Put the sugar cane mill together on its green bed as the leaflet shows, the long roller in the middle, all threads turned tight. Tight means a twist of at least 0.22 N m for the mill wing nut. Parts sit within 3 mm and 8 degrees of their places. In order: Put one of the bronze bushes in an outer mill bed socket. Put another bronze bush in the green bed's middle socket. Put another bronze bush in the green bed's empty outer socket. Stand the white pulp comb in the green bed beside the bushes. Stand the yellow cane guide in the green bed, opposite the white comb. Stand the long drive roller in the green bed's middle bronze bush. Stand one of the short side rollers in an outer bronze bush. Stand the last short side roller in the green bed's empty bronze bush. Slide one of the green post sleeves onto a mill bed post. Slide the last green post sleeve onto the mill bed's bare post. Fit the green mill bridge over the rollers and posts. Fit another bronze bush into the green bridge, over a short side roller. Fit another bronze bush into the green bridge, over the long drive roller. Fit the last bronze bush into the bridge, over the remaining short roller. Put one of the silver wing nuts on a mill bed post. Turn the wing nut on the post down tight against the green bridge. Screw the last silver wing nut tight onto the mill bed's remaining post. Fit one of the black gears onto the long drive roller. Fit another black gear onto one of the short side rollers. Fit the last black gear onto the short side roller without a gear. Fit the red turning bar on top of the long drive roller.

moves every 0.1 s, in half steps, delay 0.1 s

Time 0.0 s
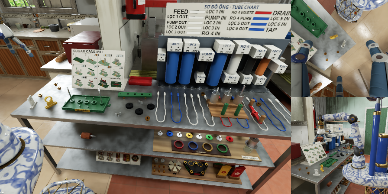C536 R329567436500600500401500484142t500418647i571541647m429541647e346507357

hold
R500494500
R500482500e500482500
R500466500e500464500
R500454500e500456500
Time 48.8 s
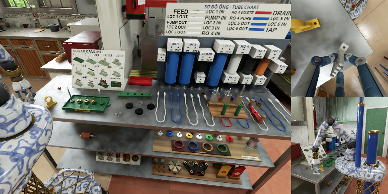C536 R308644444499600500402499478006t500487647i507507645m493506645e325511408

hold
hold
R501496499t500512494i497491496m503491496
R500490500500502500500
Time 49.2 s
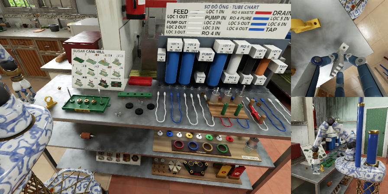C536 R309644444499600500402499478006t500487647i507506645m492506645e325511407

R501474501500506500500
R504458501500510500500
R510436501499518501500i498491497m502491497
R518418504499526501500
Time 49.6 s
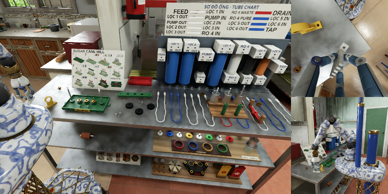C536 R309637445499600500401499484006t500487647i507506645m492506645e327508404

R535408507497532500500
R551408508496538499500
R569420512496542499500
R582434517496546499500i499490497
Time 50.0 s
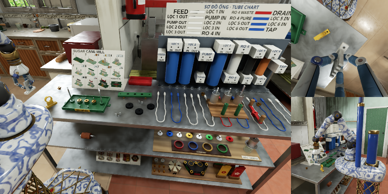C536 R318618446498600499400498510006t500487647i507506645m492506645e336499394

R589448518496548499500e531484480
R595462518496550499500e524490490
R599474519497550497500i492494495m509494495
R601484521497550497500
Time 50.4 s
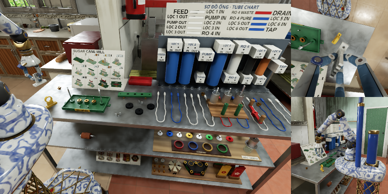C536 R337608450498600497411499545006t500487647i508506645m492506645e344495389

R599490519497550497500
R599496519497550497500
R599504519497550497500
R599508519496550496500
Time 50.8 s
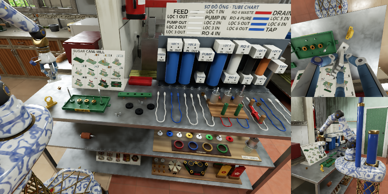C536 R359606455497600495434502575005t500488647i507507645m494507645e348495392

R599516519496548496500
R599524519497548497500e510530558
R596536519497548497500
R591548517499544496500
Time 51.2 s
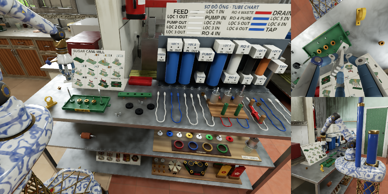C536 R381610459497600493466506594005t500488647i507507645m494507645e351500403

R579566514499542496500
R568580511499540496500
R548588511499534496500
R530586507500528497500
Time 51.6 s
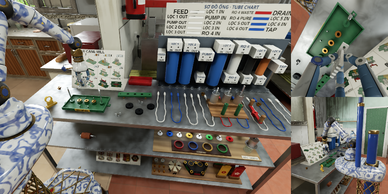C536 R397626462497600491497509600005t500488647i507507645m494507645e356511419

R513572501500520497500
R503552500501510499500e502532527
R499530501501504499500
R499512501
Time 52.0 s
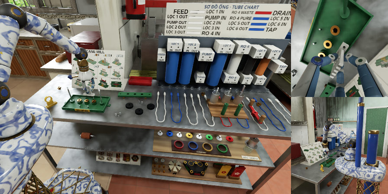C536 R400640463496600491510509599005t500488647i507507645m494507645e359521428

R499504499
hold
hold
hold
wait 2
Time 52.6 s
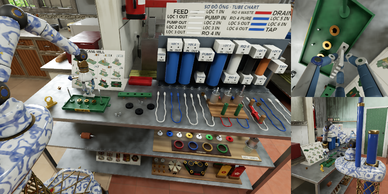C536 R400641463497600491510509599005t500488647i507507645m494507645e359522429

hold
R500504500
R500508500499500499500
R500512500
R499512499499502499500
R499512499
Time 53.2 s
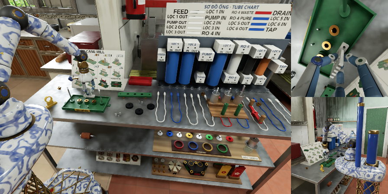C536 R400643463498600491510510599005t500488647i507507645m494507645e359523430

R500510500
R501510499
R501512499
R500512500
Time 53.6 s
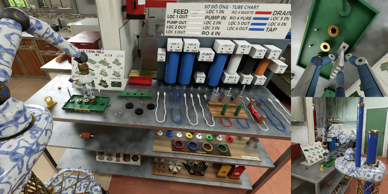C536 R400645463498599490511510599005t500488647i507507645m494507645e359525431

R500512500
hold
R500502500
hold
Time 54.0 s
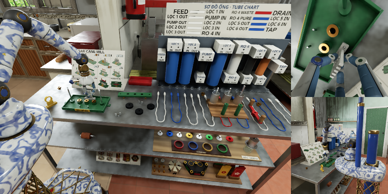C536 R400648463498599490511510599005t500488647i507507645m494507645e359527432

hold
Rt500505498i496496498m503496498
Rt500501500i499500500m501500500
Rt500499500i501500500m499500500
Rt500499500i502501500m498501500
Rt500498499
Rt500498500i503501500m497501500
Rt500492499i509504500m491504500
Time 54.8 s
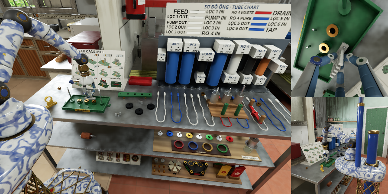C536 R400648463498599490511510599010t500485647i509508645m492508645e359527432

Ri509503501m491503501
Rt500495499m492502501
Rt500499500
Ri502500501
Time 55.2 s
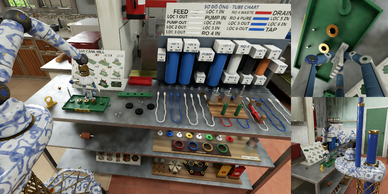C536 R400648463498599490511510599026t500478646i517511646m483511646e359527432

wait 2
R500496500
R500490500m499500500
R499476499
R499464499
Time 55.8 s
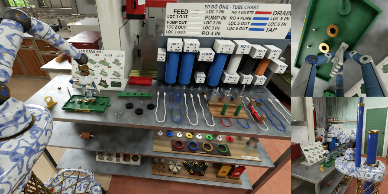C536 R400647463498599490511510599028t500478647i519511647m482511646e359526431

R500452500
R500446500
R499440501500496500500
R493434499500490500500t500497500i503501500m497501500
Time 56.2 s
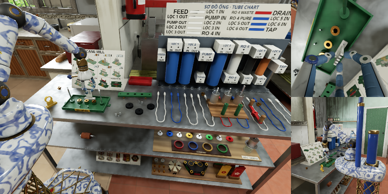C536 R400637463498600490511510599028t500478647i519511647m481511646e358520427

R473428493501480501500t500494500i505503500m495503500
R449426486503472503500i505503500e470446442
R421436481503462503500
R401456475503454503500
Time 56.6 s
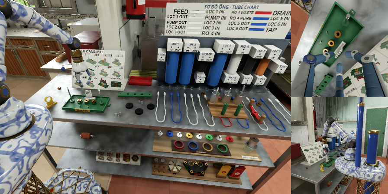C536 R394622461498600492497508600037t500473647i523513647m477513646e354510417

R392474472503448503500
R388488471503446503500
R387498472503446503500
R387506472504448501500
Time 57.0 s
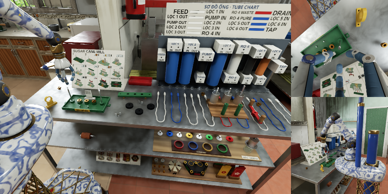C536 R371615455499600495460504592040t500472647i524514647m476514646e348500401

R390518472504450501500
R394532474504452501500e469500486
R412550478501458501500e465512507
R433564482501466501500e468522527
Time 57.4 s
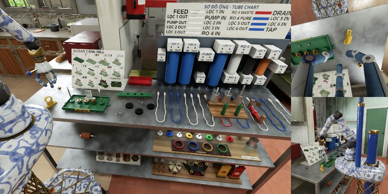C536 R347619449501600499429501570040t500472647i524514647m476514646e342497395

R462562490501478501500
R484550496501486501500
R496532499
R500514500
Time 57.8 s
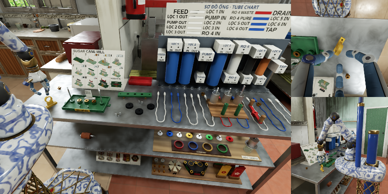C536 R338632446501600499416501555040t500472647i524514647m476514646e336502401

hold
hold
hold
hold
hold
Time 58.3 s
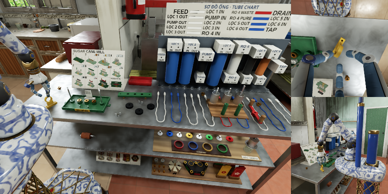C536 R338634446500600500416500555040t500472647i524514647m476514646e336503402

hold
R500506500
R501518499
R501538499501500501500
R503556500
R501564501
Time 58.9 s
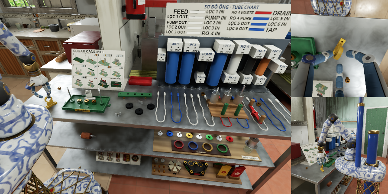C536 R338638446500600500416500555040t500472647i524514647m476514646e336505406

R500560500
R501542499
R501522499
hold
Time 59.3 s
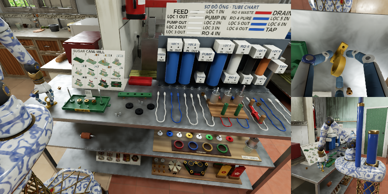C536 R338650446500600500416500555040t500472647i524514647m476514646e336513415

hold
hold
R500500500t500503500i497498500m502499500
Rt500505500i496497500m503498500
Rt500505500i496497500m503498500
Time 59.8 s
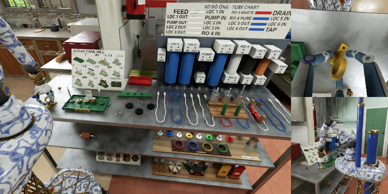C536 R338651446500600500416500555039t500473647i524514647m476514646e337513416

Rt500505500i495497500m503498500
Rt500505500i495498500m503498500
Rt500505500i495498500m503498500
Rt500505500i495497500m504498500
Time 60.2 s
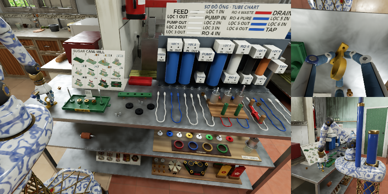C536 R338651446500600500416500555027t500479647i518510647m480512646e337513416

Rt500505500i495497500m504498500
Rt500505500i495497500m504498500
Rt500505500i495497500m504498500
Rt500501500i495497500
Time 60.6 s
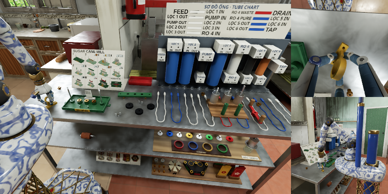C536 R338651446500600500416500555016t500485647i513508647m484509646e337513416

Rt500500499i500499499m504498500
Rm504497500
Rm504497500
Rm504497500
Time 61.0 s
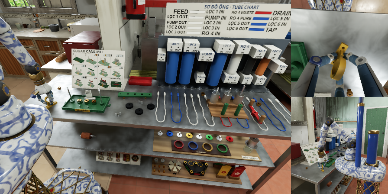C536 R338651446500600500416500555013t500485647i512507647m488507647e337513416

Rm505497500
Rt500501500m505497500
Rm506496499
Rt500504498i496498498m505496497
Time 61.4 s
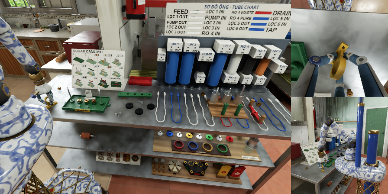C536 R338651446500600500416499555011t500484647i512507647m491506648e337513416

Rt500510495i489494494m511493492
R500500500t500515492i483490489m516489487
Rt500516491m516488487
R500498500t500516492i486491491m514488489
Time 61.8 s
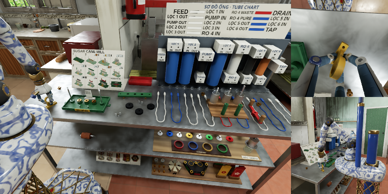C536 R338651446500600500416500555004t500486646i508505644m495505646e337513416

R500490500
R500480500
R500476500t500515492
R500478500
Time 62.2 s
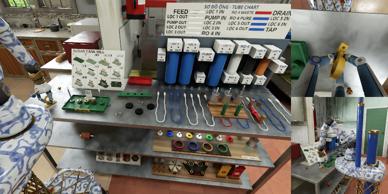C536 R338649446500600500416499555004t500486646i507505644m495505646e337512415

R500486500
hold
hold
hold
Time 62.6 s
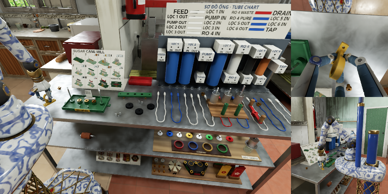C536 R338646446500600500416499555004t500486646i507505644m495505646e337510412

R500496500500502500500m513487490
R500490500
R501472499500504500500
R504454499499510501500
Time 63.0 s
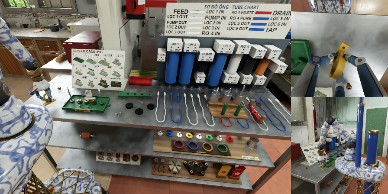C536 R338645446500600500417499556004t500486646i507505644m495505646e336509412

R513430499497518500500
R525412497499526499500e505456432
R547408496499534499500e518456431
R566414493497538500500
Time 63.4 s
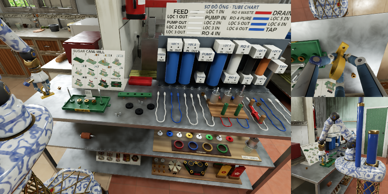C536 R342628446499600500427500568003t500486646i507505644m495504646e338501400

R588432491496542499500
R602454488497546497500i487491490m512487490
R610476488497548497500
R613492488497546497500
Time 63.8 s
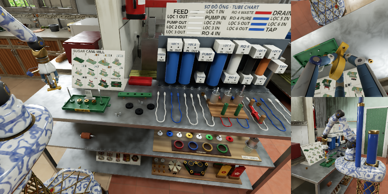C536 R361616444499600499452501588003t500486646i507505644m495504646e347495390

R613510488496546496500
R610526488496546496500i487492491m516489487e513522552
R600548490497544497500e514534571
R588568491499540496500
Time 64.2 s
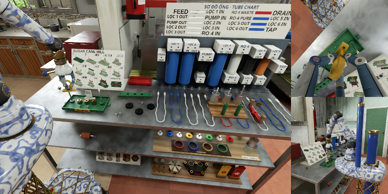C536 R385619442499600496485504599003t500486646i506505644m495505646e352497397

R564582493499534496500
R540588494500528497500
R520578497500520497500
R507556499501512499500
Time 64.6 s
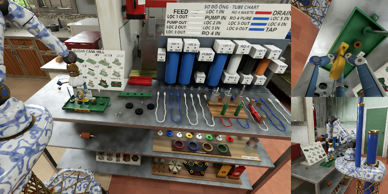C536 R397637440500600494510506599003t500486646i506505644m495505645e358507414

R500532500
R500514500
R500506500
hold
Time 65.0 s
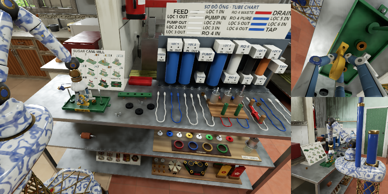C536 R398643440500600495513505599003t500486646i506505644m495505645e361512420

hold
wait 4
R500502500499500499500
R500506500
R500512500499498499500
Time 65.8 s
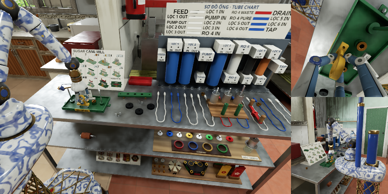C536 R398644440500600495513505599003t500486646i506505644m495505645e361513420

R500512500
R500510500
R500508500
R500510500
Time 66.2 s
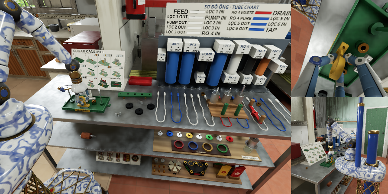C536 R398646440501600494512506599003t500486646i506505644m495505645e361514422

R500512500
R500512500m515488488
R500512500
hold
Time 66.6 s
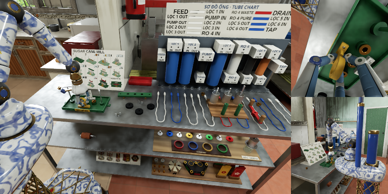C536 R398649440501600494512506599003t500486646i506505644m495505645e363516423

R501502499
hold
hold
R500500500499500501500t500511495i490493494m511491492
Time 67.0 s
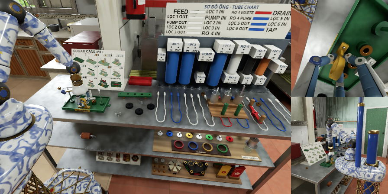C536 R398650440501600494512506599003t500486646i506505644m495505645e363516424

Rt500504498i496498498m504497497
Rt500499500i501500500m499500500
Rt500499500i501501500m499500500
Rt500498500i502501500m499501500
Rt500498500i502501500m498501500
Rt500495499i505502500m493503500
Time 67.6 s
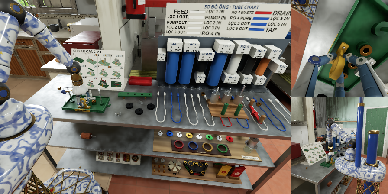C536 R398650440501600494512506599008t500483647i509506645m494506646e363517424

Rt500491500i510505501m484507500
Rt500494500m482508500
Ri508504502m490505501
Rm497501501
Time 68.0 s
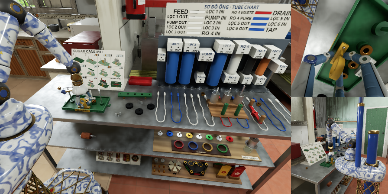C536 R398650440501600494512506599030t500476646i517510645m479512645e363517424

R500496500i504502501m501499501
R500488500
R500472500i501500500
R500454500e474474477
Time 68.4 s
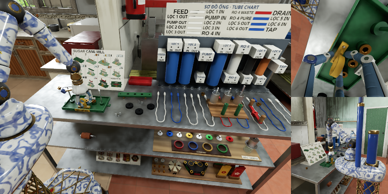C536 R398648440501600494512506599033t500476646i521512646m479512647e363516423

R500432500e467464465
R499414501
R500404500
R500402500
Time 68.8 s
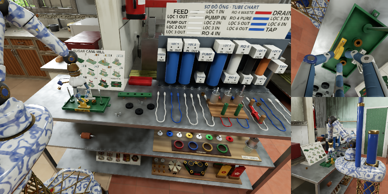C536 R398632440500600494512506599033t500476646i521512646m479512647e357508415

R500416500
R500436500
R501462501
R501480501
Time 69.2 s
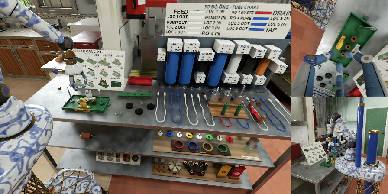C536 R398616440500600494512506599033t500476646i521512646m479512647e354499402

hold
hold
hold
B500499500
B501495500
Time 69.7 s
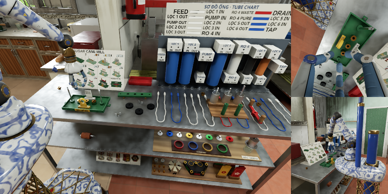C536 R398614440500600494512506599033t500476646i521512646m479512647e354499401

B501490500
B501484500
B501479500
B501474500
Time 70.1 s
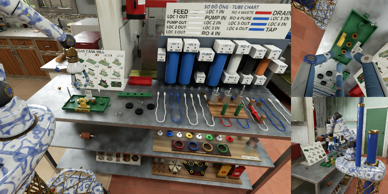C536 R402614440501600494512506599033t500476646i521512646m479512647e358499401

B501469500
B502464500
B502460500
B503456501
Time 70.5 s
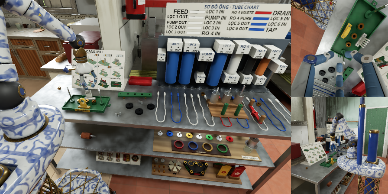C536 R415614439501600494512506599033t500476646i521512646m479512647e371499400

B503452501
B503448500
B503445500
B503442501
